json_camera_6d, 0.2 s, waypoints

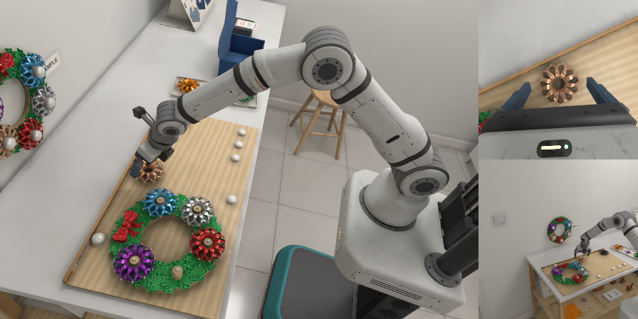R -264 6 952, -46 46 76, 49 -58 65, 106. Camera 1591, 14 -68 -72
{"arm": {"position": [-0.264, 0.006, 0.952], "rotation": [-0.740, -0.672, -0.038, 0.491, -0.578, 0.652], "gripper": 0.106}}

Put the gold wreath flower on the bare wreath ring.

{"arm": {"position": [-0.263, 0.006, 0.952], "rotation": [-0.736, -0.676, -0.032, 0.499, -0.574, 0.650], "gripper": 0.106}}
